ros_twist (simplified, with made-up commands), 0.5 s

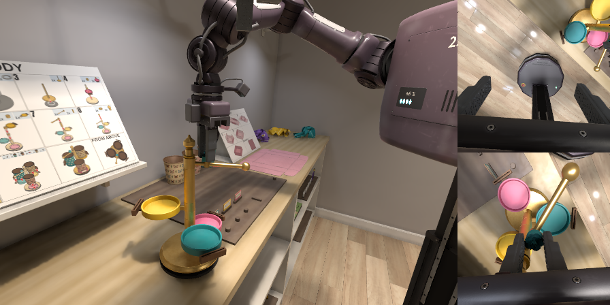R 541 -111 282, 0 0 -100, -46 89 0, 24. L 500 118 520, 0 0 -100, 0 -100 0, 110. Base. Camera 557 398 443, -12 -95 -29, -99 12 4

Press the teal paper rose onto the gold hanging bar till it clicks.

right_twist: {linear: {x: -0.002, y: 0.000, z: -0.005}, angular: {x: 0.00, y: 0.00, z: 0.00}}
right_gripper: {position: 0.018}
left_twist: {linear: {x: -0.001, y: 0.000, z: 0.001}, angular: {x: 0.00, y: 0.00, z: 0.00}}
left_gripper: {position: 0.110}
cmd_vel: {linear: {x: 0.000, y: 0.000}, angular: {z: 0.000}}
